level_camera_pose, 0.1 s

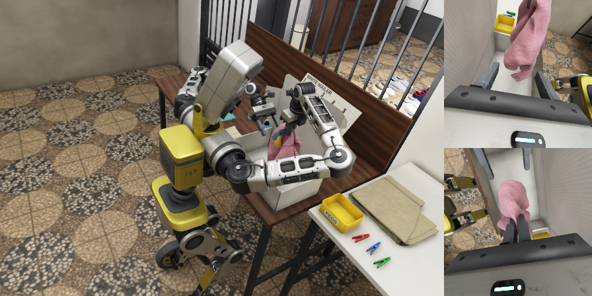R 333 745 1010, 0 98 18, 87 -9 49, 5. L 284 818 1105, 42 53 -74, -87 0 -50, 76. Base. Camera 1824, 5 64 76, 100 -8 0
R583686503500598518587491549005 L571704526542553426413500450076 B500500500

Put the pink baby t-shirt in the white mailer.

R583686503500598518587491549003
